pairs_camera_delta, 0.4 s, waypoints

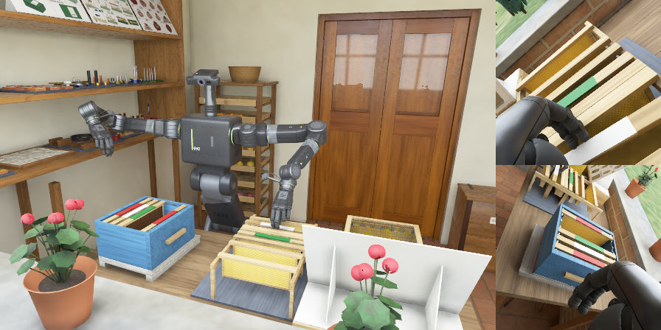R -667 -57 1676, -1 96 27, 74 19 -65, 28, tips 15 25 124, 23 67 126, 7 68 125, -10 40 66, -21 39 59. L 120 239 1440, -3 97 23, 34 -20 92, 28, tips 15 -26 124, 24 -68 126, 6 -69 125, -10 -40 66, -22 -39 60. Base. Camera 785, 1 -96 -27

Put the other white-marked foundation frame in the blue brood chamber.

R: position x=+0 y=+0 z=+0 rotation rx=+0.1 ry=+0.0 rz=+0.0 grip=-1 thumb thumb_x=+0 thumb_y=+0 thumb_z=+0 index index_x=+0 index_y=+0 index_z=+0 middle middle_x=+0 middle_y=+0 middle_z=+0 ring ring_x=+0 ring_y=+0 ring_z=+0 little little_x=-1 little_y=+0 little_z=-1 | L: position x=+1 y=+4 z=+5 rotation rx=+0.1 ry=+0.0 rz=+0.0 grip=-1 thumb thumb_x=+0 thumb_y=+1 thumb_z=+0 index index_x=+0 index_y=+0 index_z=+0 middle middle_x=+0 middle_y=+1 middle_z=+0 ring ring_x=+0 ring_y=+0 ring_z=-1 little little_x=+0 little_y=+0 little_z=+0 | base forward=+0 left=+0 turn_left=+0.0
